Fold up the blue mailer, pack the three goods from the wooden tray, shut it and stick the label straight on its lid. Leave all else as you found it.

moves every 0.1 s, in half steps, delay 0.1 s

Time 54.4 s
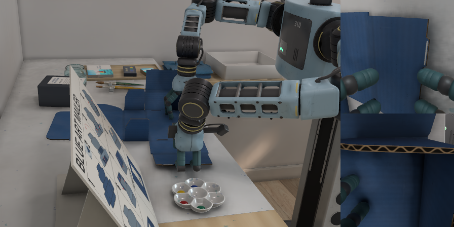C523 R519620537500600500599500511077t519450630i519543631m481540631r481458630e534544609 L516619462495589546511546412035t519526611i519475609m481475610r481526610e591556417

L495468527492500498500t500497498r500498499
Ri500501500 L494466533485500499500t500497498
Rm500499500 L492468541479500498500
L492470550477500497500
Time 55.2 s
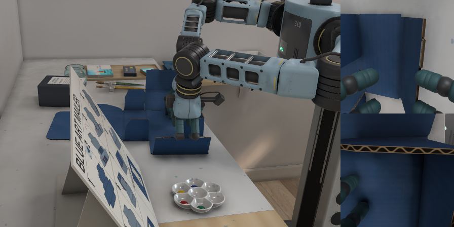C523 R519620537500600500599500511078t519449630i519543631m481540631r481457630e534544609 L515607472497596526511526404033t519524608i519475609m481475610r481524608e584552420

hold
Lr500502503
Lt500501502
Lr500502503
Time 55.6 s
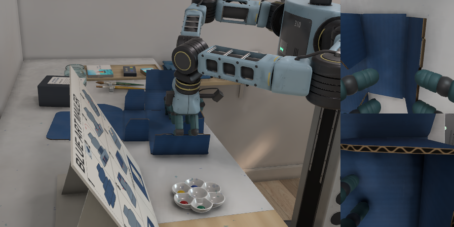C523 R519620537500600500599500511078t519449630i519543631m481540631r481457630e534544609 L515607474497597524511524404033t519524608i519475609m481475610r481524608e581552422

Rt500506501i500499500 Lt500501502r500502503
Lr500502502
L499506493500500500500r500502502
L501506476498500499500r500502502
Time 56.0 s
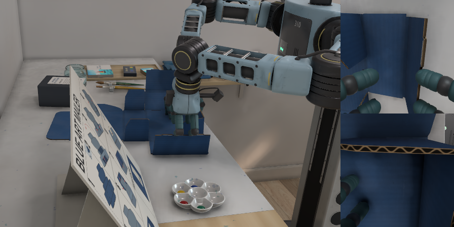C523 R519620537500600500599500511077t519449630i519543631m481540631r481457630e534544609 L515607473497597523511524404034t519525610i519475609m481475610r481525610e581552422

L503514454
L505524437
Rt500505501 L507536438502500501500r500499499
Ri500501500 L506548449504500500500t500500499
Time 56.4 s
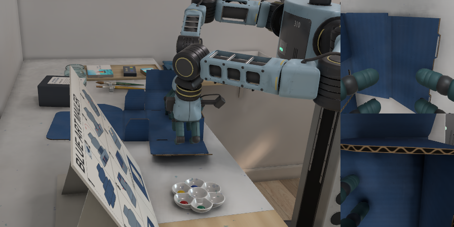C523 R519620537500600500599500511077t519450630i519543631m481540631r481457630e534544609 L516609466498597523512523403034t519525610i519475609m481475610r481527611e584552420

Rr500502501 L503562472504500500500
L499572493
L497562519502500501500e490512506
L496536543
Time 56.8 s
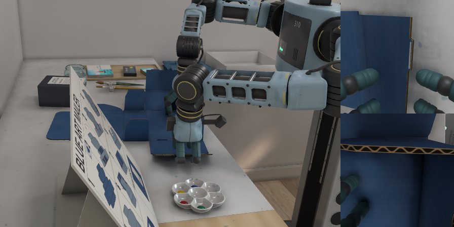C523 R519620537500600500599500511078t519449630i519544631m481540631r481457630e534544609 L516620461498597526511526404034t519525609i519475609m481475610r481525610e587555419

L494502551
L494474546
L493460539
L495456540
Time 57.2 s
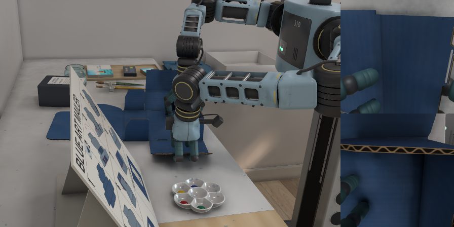C523 R519620537500600500599500511078t519449630i519544631m481540631r481457630e534544609 L515620469497597526512526404034t519525609i519475609m481475610r481525610e584555420

L494462546
L494468551
L493466553498500499500
L492458550494500499500r500499499
